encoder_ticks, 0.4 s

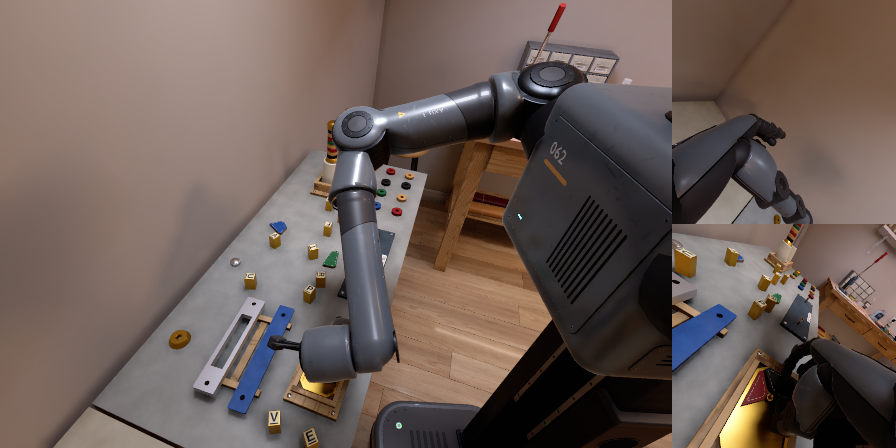R joints 75 19 -101 97 88 -96 -152, 386 -18 877, 2 1 -100, -36 -93 -2, 14, tips 16 24 108, 26 66 108, 6 44 69, -13 41 62. L joints -20 63 29 116 -77 37 -119, 517 308 1289, 45 -88 -16, -86 -47 19, 96, tips 17 13 122, 29 -106 123, 6 -107 125, -18 -107 121. Torso joints 774. Base. Camera 405 326 1519, 0 -76 -65, -100 -4 5
2901,2260,896,3156,3044,960,314,14,16,24,108,26,66,108,6,44,69,-13,41,62,1825,2759,2375,3364,1176,2469,689,96,17,13,122,29,-106,123,6,-107,125,-18,-107,121,774,0,0,2048

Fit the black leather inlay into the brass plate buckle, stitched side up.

2898,2261,904,3149,3050,962,325,12,17,25,107,26,63,107,6,44,70,-13,41,62,1825,2760,2376,3364,1176,2469,690,96,17,13,122,29,-106,124,6,-107,125,-18,-107,121,774,0,0,2048
